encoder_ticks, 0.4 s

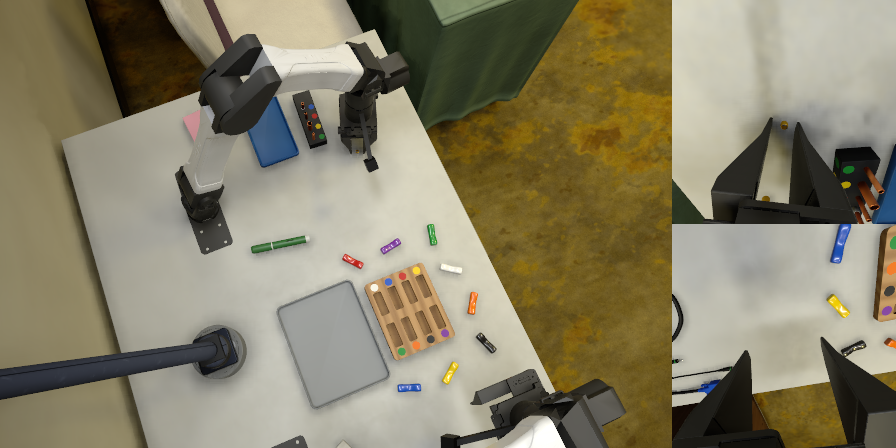R joints 0 25 74 81 89 1, 397 -296 117, -2 1 -100, 2 100 1, 75. L joints -6 26 97 57 89 64, 414 294 12, -1 -1 -100, -94 34 0, 25. Camera 198 -125 1061, 10 26 -96, 93 -38 0
2051,2338,2894,2973,3066,2061,75,1981,2347,3156,2696,3064,2776,25

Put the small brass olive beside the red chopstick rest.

2051,2338,2894,2973,3066,2061,75,1981,2347,3156,2693,3063,2780,5
